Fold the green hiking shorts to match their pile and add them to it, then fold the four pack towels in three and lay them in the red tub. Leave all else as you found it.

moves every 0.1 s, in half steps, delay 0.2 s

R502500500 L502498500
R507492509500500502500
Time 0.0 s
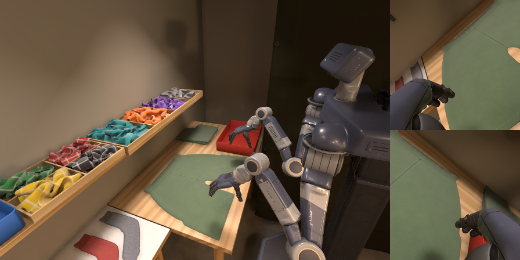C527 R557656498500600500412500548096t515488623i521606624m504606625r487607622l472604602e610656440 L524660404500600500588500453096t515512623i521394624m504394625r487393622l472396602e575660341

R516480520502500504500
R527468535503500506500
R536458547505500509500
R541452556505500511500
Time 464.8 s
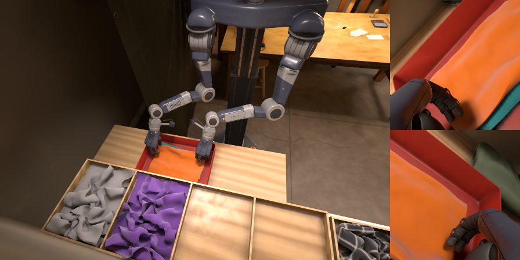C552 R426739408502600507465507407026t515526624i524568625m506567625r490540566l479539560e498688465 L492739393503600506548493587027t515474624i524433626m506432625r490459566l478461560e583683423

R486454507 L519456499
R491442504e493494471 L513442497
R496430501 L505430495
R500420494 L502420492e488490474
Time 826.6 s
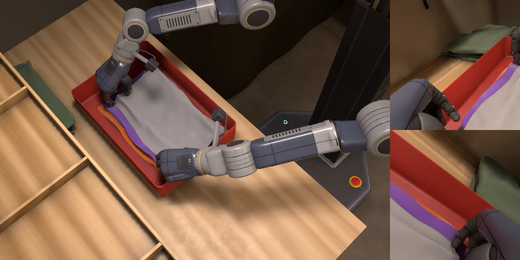C562 R436763417503600502421504439018t515524624i515570625m506544572r490540564l479539559e530707448 L474753363473589535596523515008t515470624i515437626m506457574r490460566l479460559e589702356

R501480497m500500502 L498484482
R502468499 L501480485
R503464501 L505478490
R503476501 L507486495
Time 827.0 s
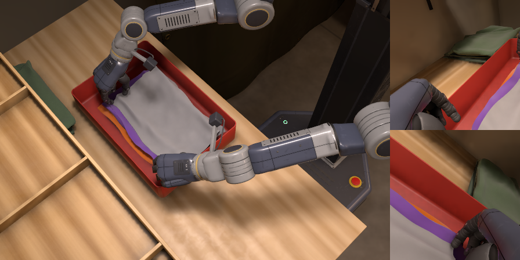C562 R436759417503600502421503439018t515524624i515570626m506544574r490540566l479539559e529707448 L473750359473590535596523515007t515469624i516438626m506457574r490460566l479460559e588701354

L504494499
hold
R500498500
R502496499 L503496501t500504500i500496500
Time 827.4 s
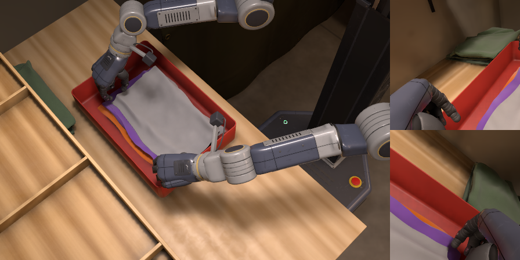C562 R436756417503600502421503439018t515524624i515570626m506544574r490540566l479539559e529707448 L473749358473590535596523515007t515469624i516438626m506457574r490460566l479460559e589701354

R503486501 L508482497502502499500t500512500i500488500
R504474501502502499500 L513466494503502497500t500511500e506496485
R504460501502504499500 L519450489507504495500
R506450498501506497500 L527438486511506496500
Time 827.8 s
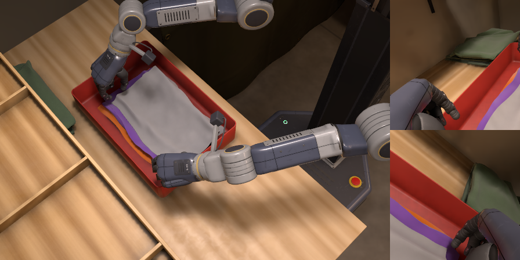C562 R435753417503600503421504439018t515524624i515570626m506544574r490540566l479539559e529707448 L474745358474589537596522515021t515478624i516428626m506457575r490460566l479460559e590701353

R506442500501506497500 L538434483513508495500
R509440501501506497500 L547436477513508494500
R511440501502510495500 L555440477514508493500
R512442498502514495500 L562444477514508493500
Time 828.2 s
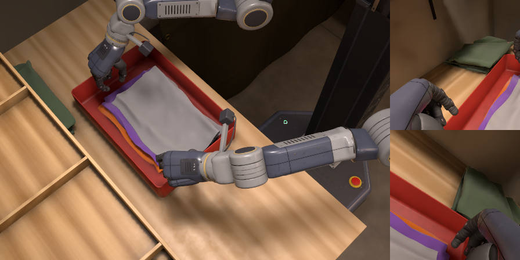C562 R437742417505600503418506443018t515524624i515570626m506544574r490540566l479539559e528707447 L482731354480587546598517512024t515481624i516426626m506457575r490460566l479460559e593701350

R516444497503518497500 L566452477514506491500
R521446495502520495500 L571458478514506491500
R527448493502520495500 L574464476513508494500
R531452491502520495500 L576470476511508494500
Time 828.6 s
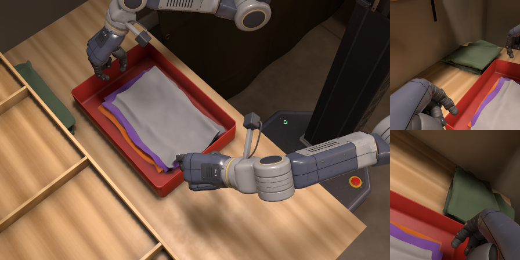C562 R440729416509600504411509455018t515524624i515570626m506544574r490540566l479539559e526706446 L496720349487582555599510509024t515481624i516426626m506457575r490460566l479460559e599703349

R533456491502520495500 L575478478511506494500
R530460490501518497500 L570482482511506494500
R525470492501514497500 L557490487509506495500
R520480495501508497500 L538494489505504496500
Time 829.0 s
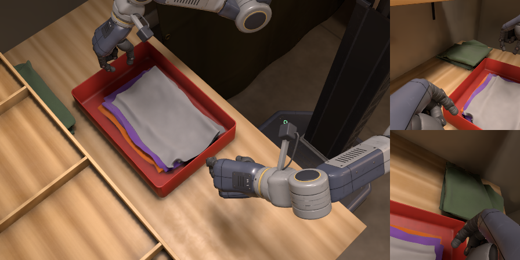C562 R447719414512599504406512469018t515524624i515570626m506544574r490540566l479539559e526706444 L513715345492578562600506505024t515481624i516426626m506457575r490460566l479460559e604704351

R512488498501504497500 L521498495503502497500
hold
hold
hold
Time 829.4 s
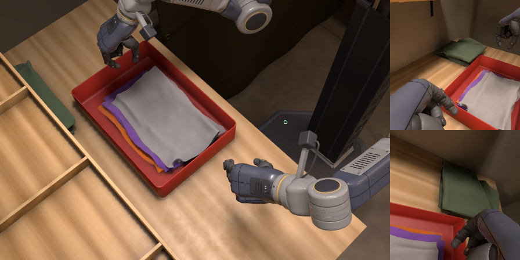C562 R449717413513599504405514473018t515524624i515570626m506544574r490540566l479539559e526706443 L518714343495577564600504504024t515481624i516426626m506457575r490460566l479460559e606705351

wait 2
Rt500499500i500501500m500499501
Rt500492502i501510502m499500511
Rt500479502i501522502m498510532
Rt500470499i504529499m497537546
Rt500473497i508522497m498557537
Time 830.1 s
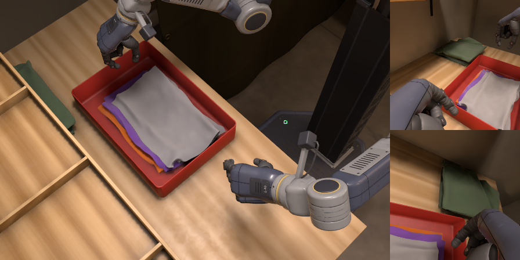C562 R449717413513599504405514473026t515519626i516577627m506543582r490540566l479539559e526706443 L518714343495577564600504504024t515481624i516426626m506457575r490460566l479460559e606705351

Ri507514497m502550517
Rm503529502
hold
hold
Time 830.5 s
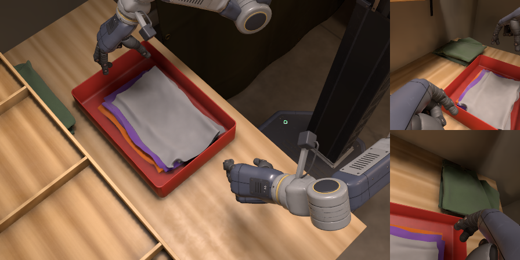C562 R449717413513599504405514473096t515489623i523604625m505600626r490540566l479539559e526706443 L518714343495577564600504504024t515481624i516426626m506457575r490460566l479460559e606704351

hold
R511502490498506501500t500507501i500489501m500491500 L511498496496496499500
R523506480498512501500t500511501i500486501m500487500 L521496493491492499500
R534510469496518501500t500514501i500487500m500487500 L530494488487490498500
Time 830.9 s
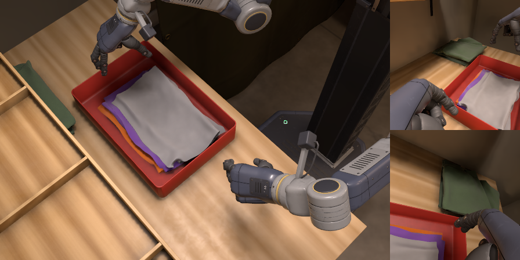C562 R449717413513599504405514473096t515488623i523605625m506606625r490540566l479539559e526706443 L518714343495577564600504504024t515481624i516426626m506457575r490460566l479460559e606705352

R544514462496524501500t500512500i500489500m500487500 L537492483484488497500
R548516456496526501500t500512500i500488500m500488500 L542492481482486496500
R548518454496528501500t500513500i500488500m500488500 L546492480479484495500
R546518455494530502500t500512500i500489500m500488500 L546492480479484495500
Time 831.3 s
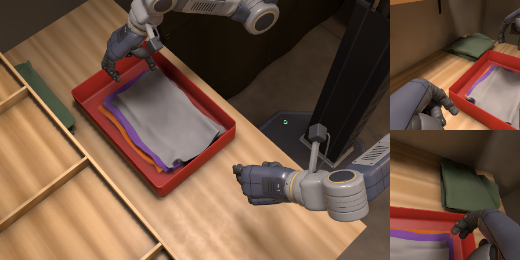C562 R457720405513599499402513488067t515505624i523587626m506588625r490540566l479539559e533707444 L525713340491583555599503512024t515481624i516426626m506457575r490460566l479460559e610707357

R546520455494530502500t500511500i500495500m500489500 L544492481480484496500
R546520456496530501500t500508500i500495500m500495500 L544492481480484496500
R545520459496530501500t500502500i500496500m500497500 L544494481479484495500
R543520460494530502500t500499500i500499500m500499500 L544494481479484495500
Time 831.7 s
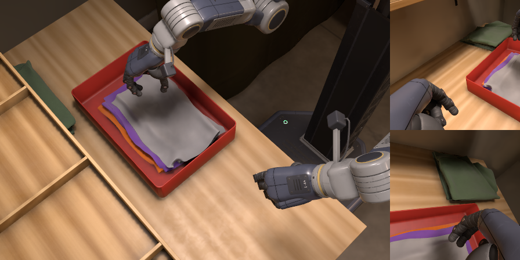C562 R467724394510599493401511510040t515519624i523575626m506573625r490540566l479539559e537708445 L535712334488591539597502525024t515481624i516426626m506457575r490460566l479460559e614708364

R541520460494530502500t501507498i500496499m500495499r500500499 L544494481479486495500
R540520463494530502500t500502500i500499500m500499500r500500501 L544492481479486495500
R540518463494528502500t500507499i500496499m500498499r500500499 L542492481479484495500
R540518463494528502500t500498501i500501501m500502501r500500501 L542494481480484496500
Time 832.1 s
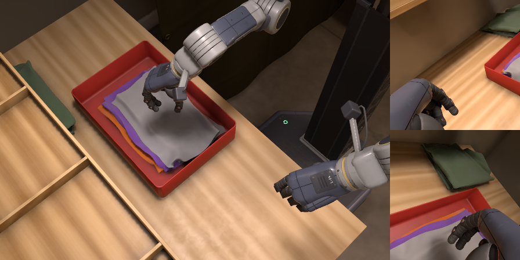C562 R476729385506599487406510532031t515524624i523571625m506570625r490540565l479539559e537708443 L544711329488597522593504536024t515481624i516426626m506457575r490460566l479460559e617709371

R539516465494530502500i500501500 L542494481480484496500
R537516466495530504500 L540494482479484495500
R537518466495530504500e487494475 L537496485482486496500
R536522471494530502500 L530496488484490497500
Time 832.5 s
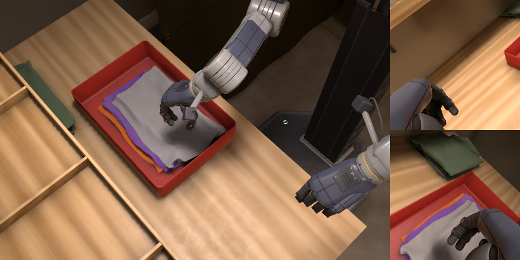C562 R485733377500598482415510552032t515523624i523571625m506571625r490540566l479539559e536707438 L554710324489599505588507547024t515481624i516426626m506457575r490460566l479460559e619709380

R531526474494528502500 L520496491489492498500
R526532476494524502500 L511498496
R521536480496520501500
R514538487
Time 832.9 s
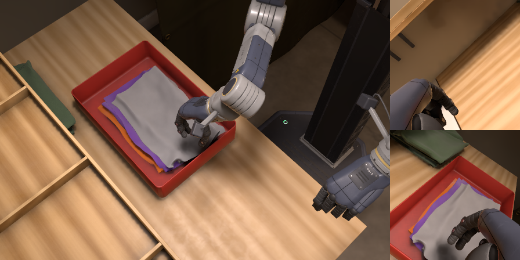C562 R492738370493598479429510569033t515523625i523571625m506571625r490540566l479539559e535706433 L559709321491599495584510553024t515481624i516426626m506457575r490460566l479460559e620708385

R508536493
R504520499
hold
R501500504
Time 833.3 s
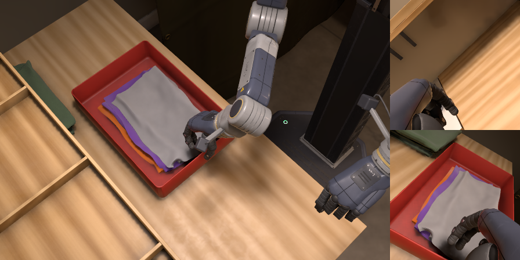C562 R494746367492597479433510574033t515523625i523571625m506571625r490540566l479539559e536706432 L559709320491599495584510553024t515481624i516426626m506457575r490460566l479460559e620708385

hold
hold
hold
hold
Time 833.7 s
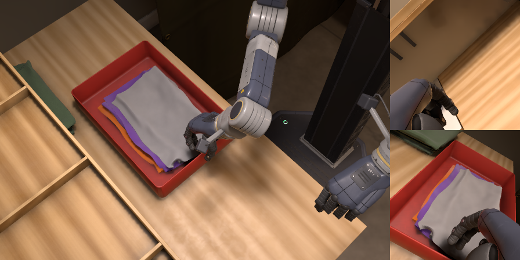C562 R494747367492597479433511574033t515523625i523571625m506571625r490540566l479539559e536706432 L559709320491599495584510552024t515481624i516426626m506457575r490460566l479460559e620708385

R499498503 L499500504
hold
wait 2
R501516502
R501532502
